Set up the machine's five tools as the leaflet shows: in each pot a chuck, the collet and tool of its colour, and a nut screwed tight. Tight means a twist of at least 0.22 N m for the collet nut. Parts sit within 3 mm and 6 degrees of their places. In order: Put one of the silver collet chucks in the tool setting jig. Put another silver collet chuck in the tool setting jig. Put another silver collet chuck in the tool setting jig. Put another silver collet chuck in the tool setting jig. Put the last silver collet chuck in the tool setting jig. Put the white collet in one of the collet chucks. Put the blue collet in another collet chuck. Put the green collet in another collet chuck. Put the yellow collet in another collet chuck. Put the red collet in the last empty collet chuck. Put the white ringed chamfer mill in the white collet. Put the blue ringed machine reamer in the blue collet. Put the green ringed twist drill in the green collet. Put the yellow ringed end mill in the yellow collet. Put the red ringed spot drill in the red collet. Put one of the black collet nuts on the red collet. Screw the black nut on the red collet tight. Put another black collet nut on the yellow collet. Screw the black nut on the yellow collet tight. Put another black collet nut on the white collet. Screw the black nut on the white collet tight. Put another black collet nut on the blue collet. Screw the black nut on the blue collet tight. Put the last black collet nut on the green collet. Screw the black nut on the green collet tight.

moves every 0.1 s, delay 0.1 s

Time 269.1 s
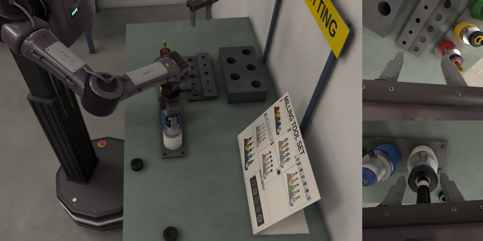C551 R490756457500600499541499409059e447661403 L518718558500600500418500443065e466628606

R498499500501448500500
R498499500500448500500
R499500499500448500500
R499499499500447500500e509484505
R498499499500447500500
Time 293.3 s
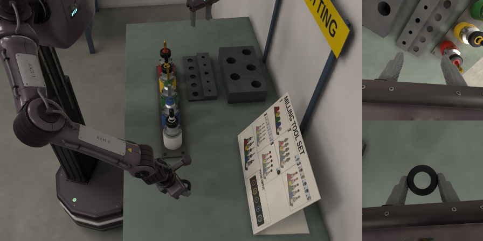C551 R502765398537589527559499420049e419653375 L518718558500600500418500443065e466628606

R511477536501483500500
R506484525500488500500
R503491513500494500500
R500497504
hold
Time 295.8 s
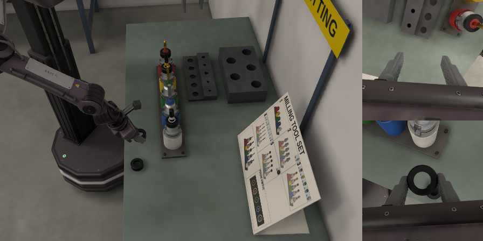C551 R460759441539589525553500415049e372651431 L510718581500600500406500467065e472628641

hold
hold
hold
hold
hold
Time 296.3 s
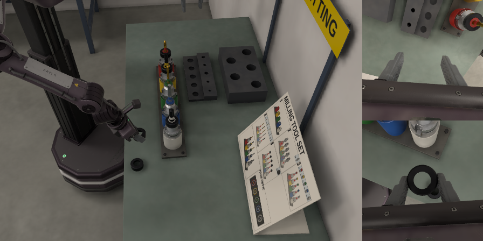C551 R460758442539589524553500415049e372650431 L510718582500600500406500467065e472628642

R504488508500495500500
R509476518500489500500
R514466525500485500500
R516461530500482500500
R518458532500480500500
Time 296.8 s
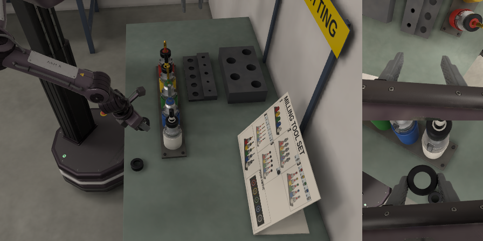C551 R466745451533589532570500429049e377644431 L510718582500600500406500467065e472628642

R519459532501479500500
R521463534501479500500e535479514
R523470537500479500500
R527482539500480500500
R528493540500481499500
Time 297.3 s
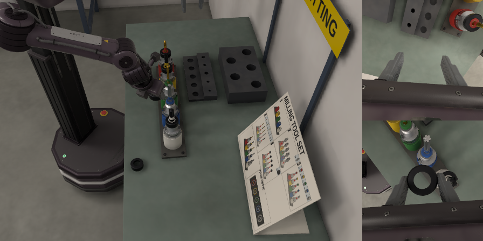C551 R477729469519589542591500458049e391636436 L510718581500600500406500467065e472628642

R523498534500485499500
R516499523500490499500
R507499511500495500500
hold
hold
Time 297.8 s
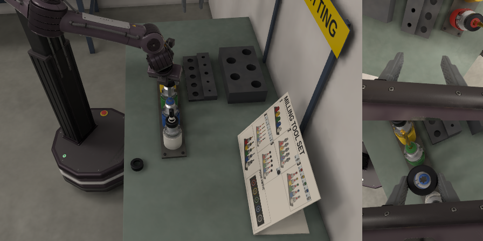C551 R487728482510589545597500478049e408635449 L510718582500600500406500467065e472628642

hold
hold
hold
R498500501
hold
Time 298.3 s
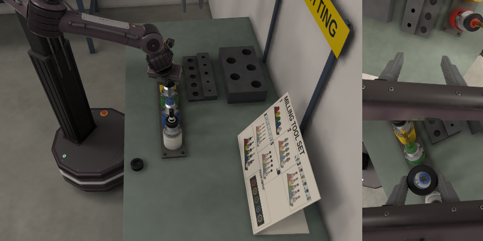C551 R487729482510589545597500478049e408635449 L510718582500600500406500467065e472628642

hold
R498499499
hold
hold
R498505501
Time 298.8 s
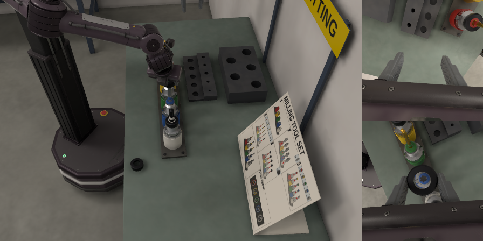C551 R487729482510589545597500477049e408636450 L510718582500600500406500467065e472628642

R498511502
R498516501
R498520499500500499500
R498527499
R498531500
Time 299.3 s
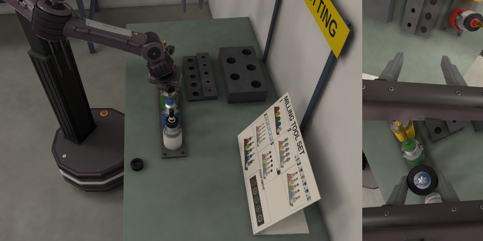C551 R487739482510589545597500478049e410642452 L510718582500600500406500467065e472628642

R498531500
R498528500
R498521500
R497513500
R498509500
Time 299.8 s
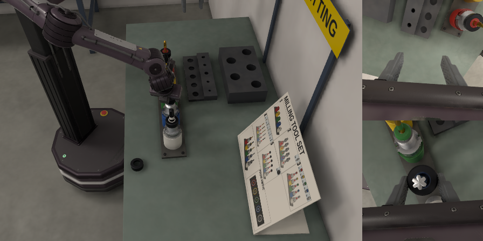C551 R487753482511589545597500478049e413651458 L510718582500600500406500467065e472628642

R498508500
R498507499
R498506500
R498504500
hold
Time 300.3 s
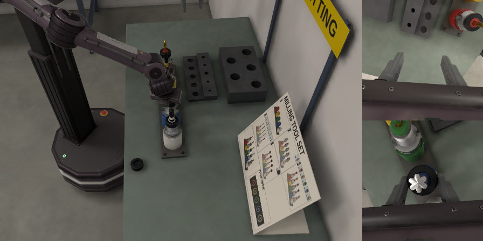C551 R487757482510589545597500478049e413654461 L510718582500600500406500467065e472628642

hold
R497501500500517500500e487502482
R497501500500534500500
R497500499500540500500
R498500499501540500500
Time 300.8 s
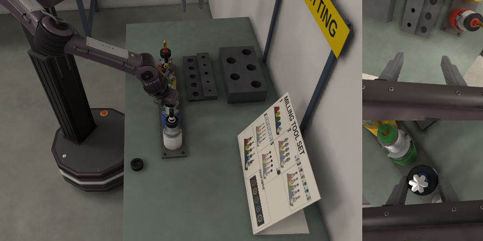C551 R487757482525589539585500447049e407654453 L510718582500600500406500467065e472628642

R498500500501540500500e477513487
R498500500500540500500
R498500500500540500500
R498500499501540500500
R498500499501540500500e501515509
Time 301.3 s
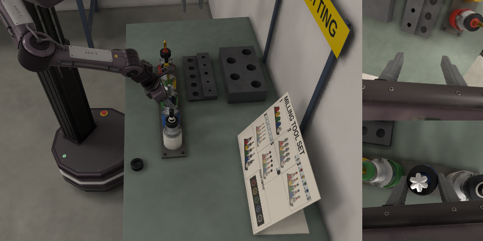C551 R487757482546589508517500402049e393664446 L510718582500600500406500467065e472628642

R498500499501540500500
R498500499501540500500
R498500499501540500510
R498500499501540500509e515519530
R498500499501534500500
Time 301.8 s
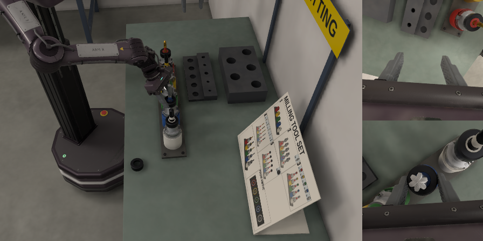C551 R487757482538589474444500417049e398674457 L510718582500600500406500467065e472628642

R498500499500505499500
R498499500500474499500
R498499499501460500500
R498499500501457500500e492476474
R499499501501456500500
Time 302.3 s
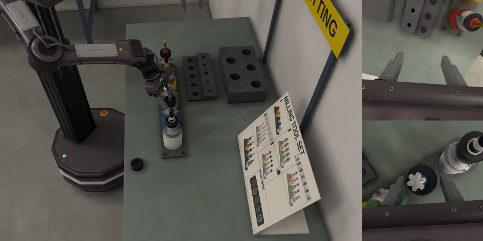C551 R487757482544589486470500405058e396671452 L510718581500600500406500467065e472628641

R500498502500456500500
R499499502500457499500
R498499501501457499500e508484497
R498499499501458500500
R498499500500458500500
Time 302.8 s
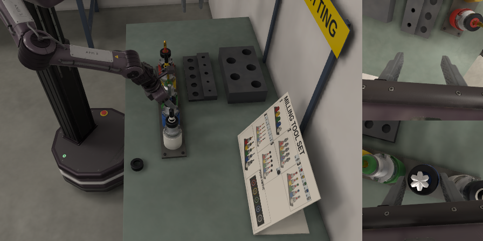C551 R487757482538589526556500417058e397659446 L510718582500600500406500467065e472628642

R498499500500458500500
R498500501500458500480
R497500501500458500500
R497499501500464500500
R498499501500494500500
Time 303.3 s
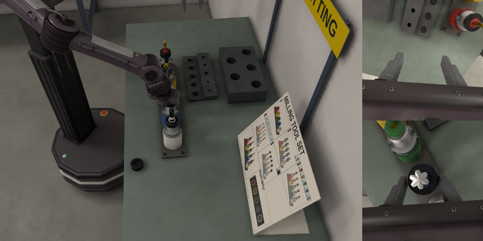C551 R487758482510589545598500479049e414654461 L510718582500600500406500467065e472628642

R498499502500526500500e479504474
R498499501500540500500
R498499501501543500500
R499499501501543500500e472514482
R499498501501542500500
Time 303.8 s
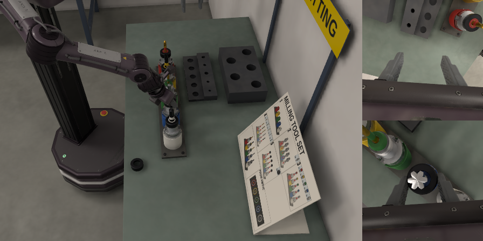C551 R487758482535589530565500424049e398659447 L510718581500600500406500467065e472628642

R500498501501542500500
R500498500501543500500
R500498500501543499500e500515508
R500498499501543499500
R500498499501542499500
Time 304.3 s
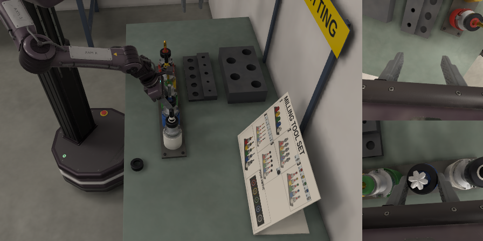C551 R487758482546589495490500400049e394667448 L510718582500600500406500467065e472628642

R500498499500542499510
R500498498500543499500
R499498498501537499500e515517531
R500498498500507499500
R500498499500475499500
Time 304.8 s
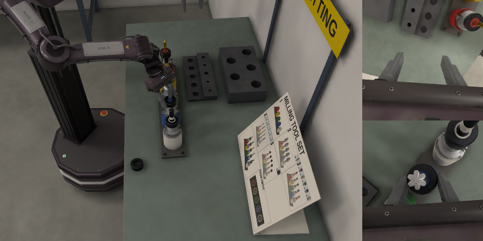C551 R487757482536589471437499422056e399675459 L510718582500600500406500467065e472628642

R498499499501460499500
R497499499501457500500
R498499500501457500500e494478480
R499499502501457499500
R499499502500458499500
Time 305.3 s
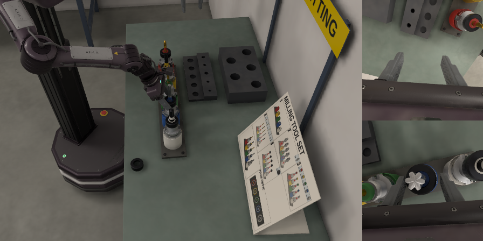C551 R487757482546589501503500400059e394666448 L510718581500600500406500467065e472628641

R498499501500458500500
R498499500500458500500e517484504
R498499500500458500500
R498499500500458500500
R498499501501458500480
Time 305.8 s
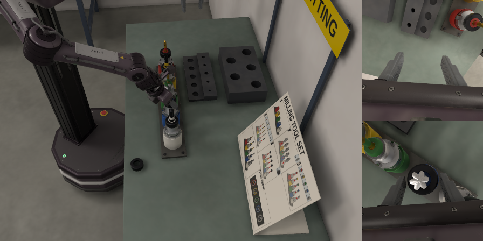C551 R487757482528589536579500439059e402656449 L510718582500600500406500467065e472628642

R497500501501458500500
R497499501500465500500
R498499501500494500500
R498499501500525500500e479504475
R497499500500540500500
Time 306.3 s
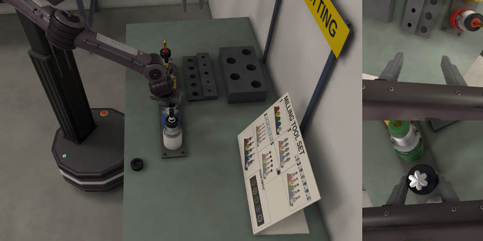C551 R487758482517589543593500463049e409655455 L510718582500600500406500467065e472628642

R498499500500543500500
R499499500500543500500
R499499500501543500500e479514490
R499499500501542500500
R499499500501542500500
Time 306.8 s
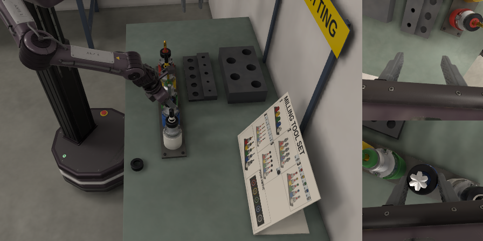C551 R487757482542589520544499410049e395661446 L510718582500600500406500467065e472628642

R499499500501542500500
R499499499501542500500e505516513
R499499499501542499500
R499499499501542499510
R499499499501542500500
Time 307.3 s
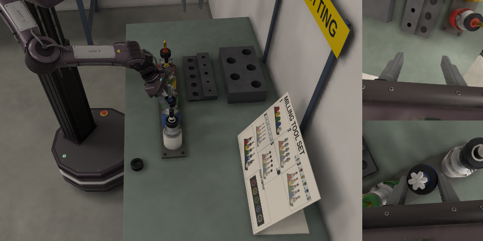C551 R487757482544589484466500406049e394670450 L510718582500600500406500467065e472628642

R499499499501539500500
R498499499500524499500e511509522
hold
hold
hold
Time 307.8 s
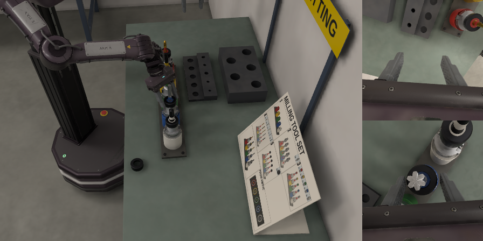C551 R487757482532588466428500431059e399678462 L510718582500600500406500467065e472628641

hold
hold
hold
hold
R499498499
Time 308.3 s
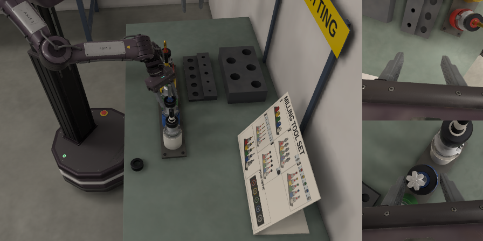C551 R487757482533588467428500430059e399678462 L510718582500600500406500467065e472628642

hold
R499498499
hold
hold
hold
R499499500500482500500
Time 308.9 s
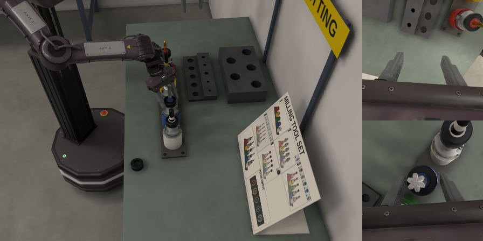C551 R487757481533589467428500430059e399677462 L510718582500600500406500467065e472628642

R499499500500465500500
R498499498500459500500
R498500500501458500500
R498499501501457500500e494479480
R499499501500457500500
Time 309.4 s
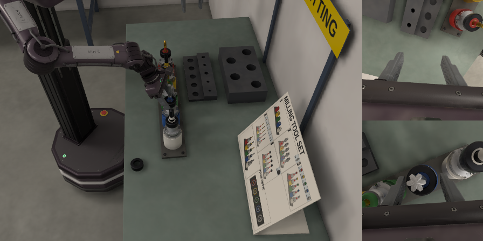C551 R487757482546589498495500400059e393667448 L510718581500600500406500467065e472628642

R499499501500458500500
R498499500501458500500e509484498
R498499500501458500500
R498499500500458499500
R498499501500459500500
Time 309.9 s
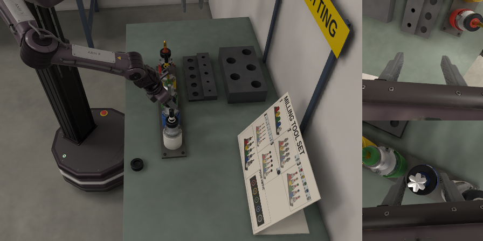C551 R487757482536589529563500422059e396660446 L510718582500600500406500467065e472628642

R498499501500459500479
R497499501500458500500
R497499500500464500500e538494545
R499498501500494500500
R498499501500525500500
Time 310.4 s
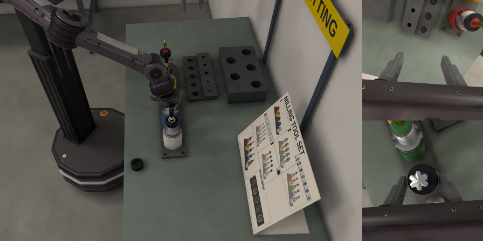C551 R487757482511589544597500476049e413654460 L511718582500600500406500467065e472628642

R497499500500540500500
R498498499501543500500
R499498500501543500500e472514482
R499498500500543500500
R499498499501543500500
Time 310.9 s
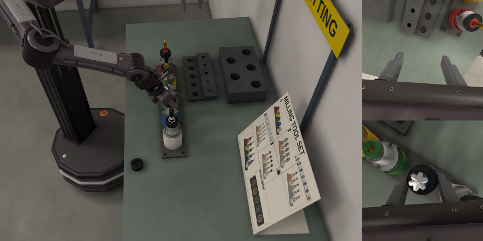C551 R487757482540589523552499414049e395661446 L510718582500600500406500467065e472628642

R499498499501542500500
R499498499501542500500e499514508
R499498499501542499500
R499498499501542499500
R499498498501542499510
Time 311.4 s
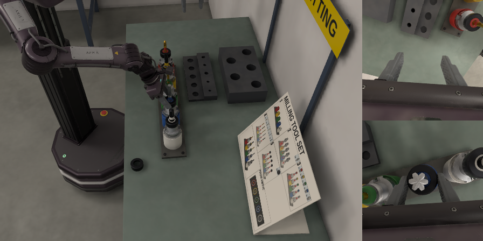C551 R487757482544589488474500404049e394671451 L510718582500600500406500467065e472628642

R499498498501542499500e515519530
R499498498500536499500
R499498499500506499500
R499498499501474499500
R498499499501459500500
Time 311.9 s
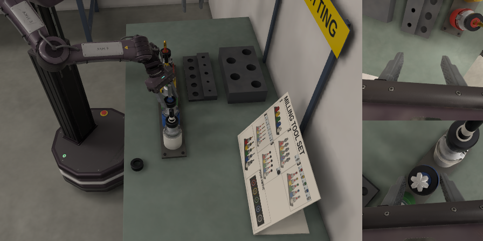C551 R488757482540589476448500415059e396674456 L510718582500600500406500467065e472628641

R497500500500457500500e492477474
R498500501500457500500
R499499502501457500500
R499499502501457500500
R498499501500457500500e508482497
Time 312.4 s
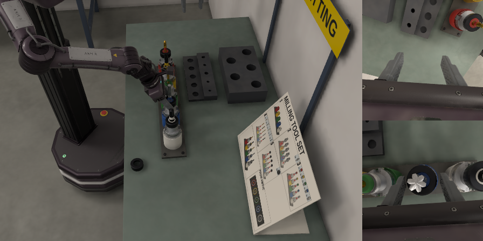C551 R487757482544589512527500404059e393664446 L510718582500600500406500467065e472628642

R497499500500458500500
R498499500501459500500
R497500500501458500500
R498499501500458500479
R497499501500459500500
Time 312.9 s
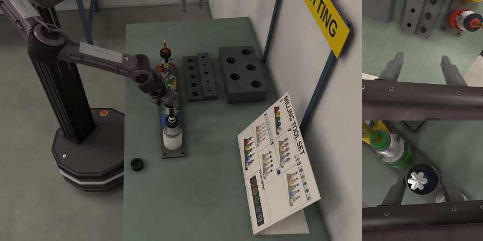C551 R487758482522589541588500453059e406656453 L510718582500600500406500467065e472628642

R498498501500464500500
R498498501500494500500e510498512
R498499502500525500500
R498499501500539499500
R498498500500543499500
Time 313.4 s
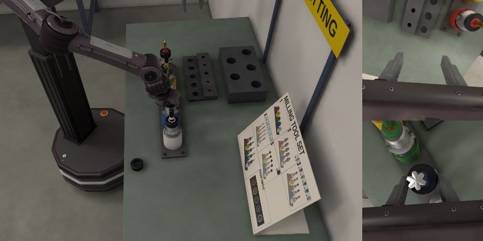C551 R487758482520589541590500456050e409655455 L510718582500600500406500467065e472628642

R499498500501543500500e470515481
R500498500501543500500
R500498500501543500500
R500498500501542500500
R500498499501542499500e499514508
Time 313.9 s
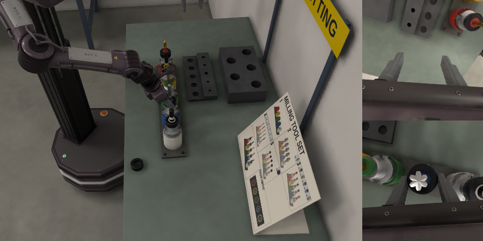C551 R487757482544589513530499404050e393664446 L510718582500600500406500467065e472628642

R500498499501542499500
R500498499501542499500
R500498498501542499510
R500498498501542499509e515520530
R500498498501536499500
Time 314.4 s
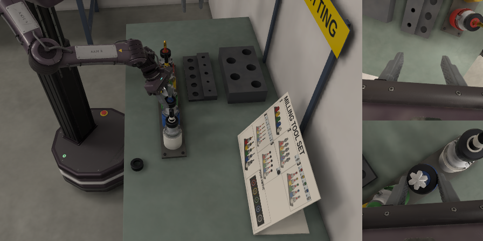C551 R487757482540589478452499412050e394674454 L510718582500600500406500467065e472628642

R499498499501506499500
R497500500500475500500
R498499498500461499500
R498499500501457500500e492476474
R498499501500457500500
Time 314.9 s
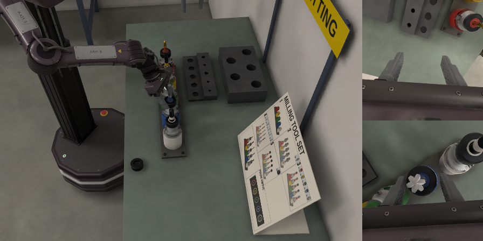C551 R487757481544589486470500405059e394673453 L510718581500600500406500467065e472628641

R499499502500457500500
R499499502501457500500
R499499500501458500500e509482497
R498499500500458499500
R498498500500458499500
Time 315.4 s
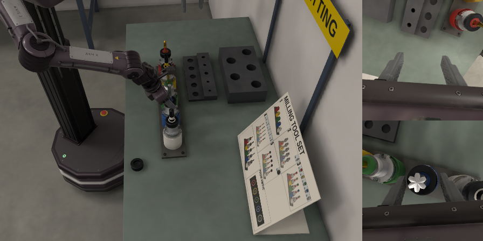C551 R487757482540589523549500413059e394663445 L510718582500600500406500467065e472628642

R497499501500458500500
R497499501500458501480
R497500501500459501500
R498499501500462500500e541494551
R498497501500476499500
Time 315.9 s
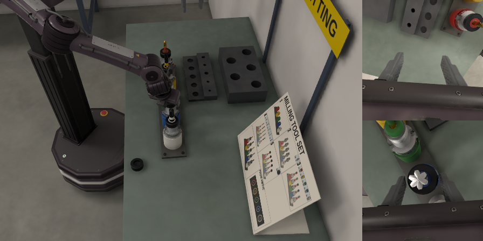C551 R487758482509589546598500481059e414655462 L510718582500600500406500467065e472628642

R499497500500492499500
hold
hold
hold
hold
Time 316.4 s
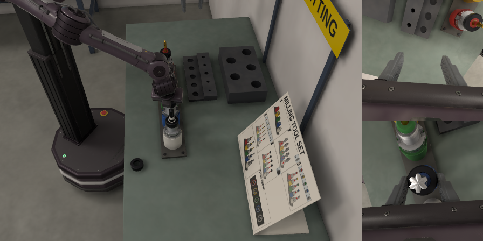C551 R487757482506589546599500488050e416655465 L510718582500600500406500467065e472628642

R497500499500518500500
R497500499500536500500
R497500499500542500500e463512461
R498499499501542500500
R498499499501542500500
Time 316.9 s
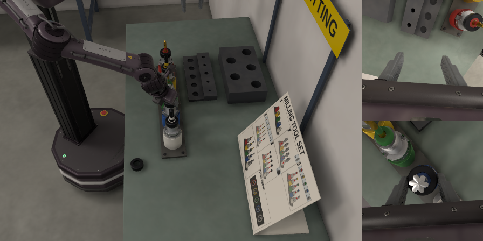C551 R487757482530589535576499435050e400659448 L510718581500600500406500467065e472628642

R498499499501542500500
R498499499501542500500
R498499499501543500500e492514503
R498499499501542500500
R498499499501542500500
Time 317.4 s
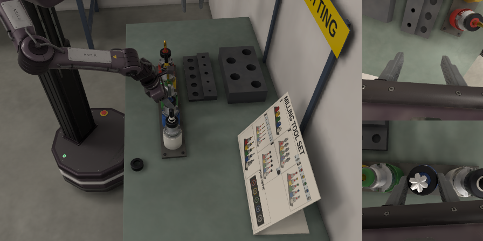C551 R487757482546589506514499401050e392666446 L510718582500600500406500467065e472628642

R498499499501542500500
R498499499501542500510
R498499499501542499509e515519530
R498499499501536499500
R498499499501506499500
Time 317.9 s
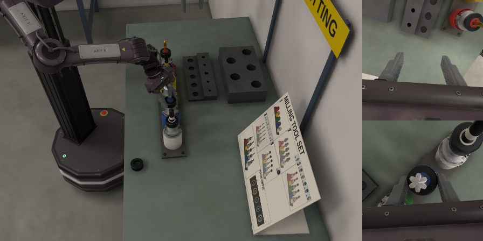C551 R487757481535589469434500425059e397678460 L510718582500600500406500467065e472628642

R498499500501474500500
R498499498500460500500
R498499500500457499500e492477474
R499499502501457499500
R500498502501457500500
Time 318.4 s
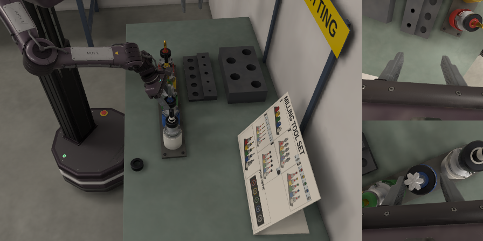C551 R487757481546589493486500401059e393671450 L510718581500600500406500467065e472628641

R499499502500457500500
R498499501500458500500e511483497
R498499500500458500500
R498499500501458500500
R497499501501458500500
